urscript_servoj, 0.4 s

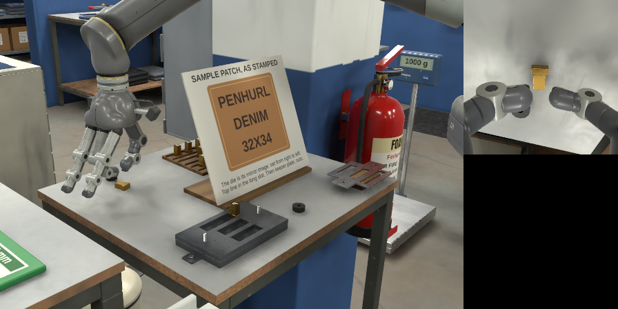R joints 12 65 -5 55 -14 70 -105, 763 -177 38, -1 0 -100, 35 94 0, 15, tips 0 -20 158, 30 125 157, 0 18 160, -30 116 164. Torso joints 791. Base. Camera 418 760 446, 11 -93 -35, -99 -12 1
servoj([0.2035, 1.1420, -0.0880, 0.9669, -0.2478, 1.2239, -1.8342])
rq_move(230)
set_thumb([0.000, -0.020, 0.158])
set_index([0.030, 0.125, 0.157])
set_middle([0.000, 0.018, 0.160])
set_ring([-0.030, 0.116, 0.164])
set_torso([0.791])
set_base([0.000, 0.000, 0.0000])

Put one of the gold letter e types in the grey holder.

servoj([0.2075, 1.1522, -0.0834, 0.9690, -0.2412, 1.2019, -1.8320])
set_ring([-0.030, 0.123, 0.159])
set_base([0.000, 0.000, -0.0002])
